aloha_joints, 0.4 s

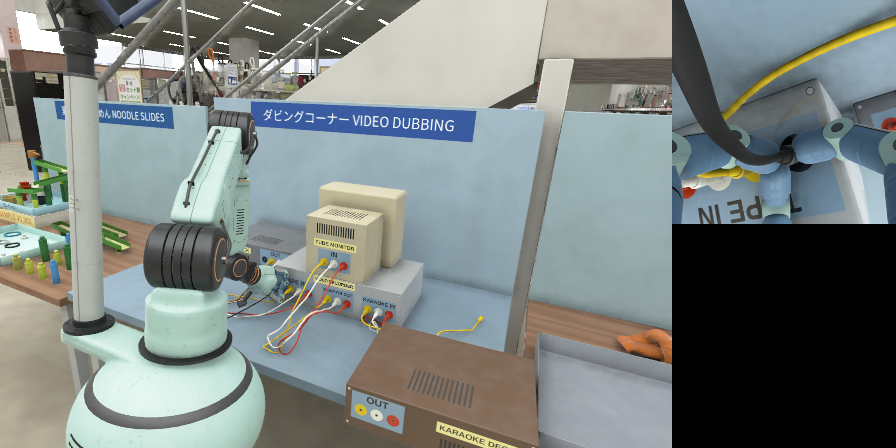R joints -26 46 135 -146 61 140, 458 114 44, 80 -12 -59, 54 59 60, 7, tips 0 -11 129, 14 6 133, -8 -1 129. Torso joints 295. Base. Camera -520 -528 622, 87 41 -29, 43 -90 4
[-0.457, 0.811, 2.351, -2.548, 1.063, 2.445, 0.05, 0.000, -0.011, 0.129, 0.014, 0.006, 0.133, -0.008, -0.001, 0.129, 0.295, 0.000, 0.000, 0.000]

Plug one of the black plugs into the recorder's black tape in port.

[-0.462, 0.812, 2.357, -2.544, 1.080, 2.457, 0.16, 0.000, -0.021, 0.133, 0.018, 0.010, 0.132, -0.019, 0.008, 0.132, 0.295, 0.000, 0.000, 0.000]
